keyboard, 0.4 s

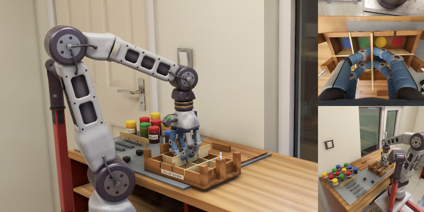R 63 522 1585, 0 100 0, -69 0 73, 0, tips 19 -4 145, 18 9 146, -18 9 146, -18 -4 146. Base. Camera 601, -1 22 98, 100 5 0

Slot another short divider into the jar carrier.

> f3
